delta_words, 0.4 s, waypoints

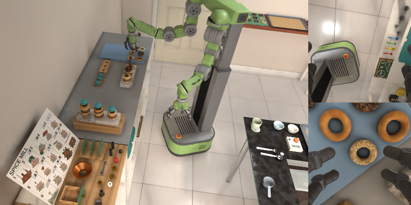R -106 1228 1887, 0 100 -1, 66 -1 -75, 62, tips 18 -39 140, 18 39 140, -18 39 139, -18 -39 140. L 247 1248 1166, 0 100 0, -100 0 -2, 126, tips 18 74 147, 18 -74 147, -18 -74 147, -18 74 147. Base. Camera 1311, 5 70 72, 100 -7 0

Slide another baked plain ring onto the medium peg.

R right 2 down 43 away 61 cw 2 close 1t500500500i500500500m500500500r500500500 L right 0 B500500500
